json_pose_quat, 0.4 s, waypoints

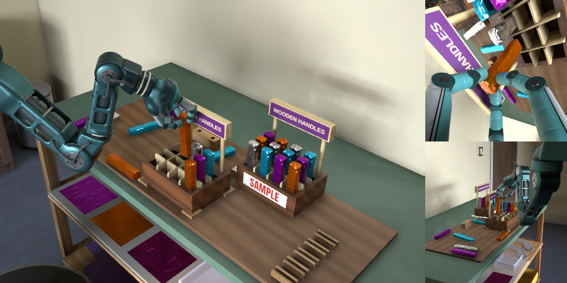R 436 -343 219, 56 -1 -83, -41 87 -28, 20, tips 0 -23 152, 8 4 150, -20 12 152. Base. Camera -261 -1127 834, 61 58 -55, 70 -71 2
{"arm": {"position": [0.436, -0.343, 0.219], "rotation": [0.284, -0.243, 0.924, -0.079], "gripper": 0.020, "thumb": [0.000, -0.023, 0.152], "index": [0.008, 0.004, 0.150], "middle": [-0.020, 0.012, 0.152]}, "base": [0.000, 0.000, 0.000]}

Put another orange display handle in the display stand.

{"arm": {"position": [0.435, -0.344, 0.211], "gripper": 0.004, "thumb": [-0.001, -0.009, 0.145], "index": [0.006, 0.004, 0.149], "middle": [-0.005, -0.004, 0.142]}}
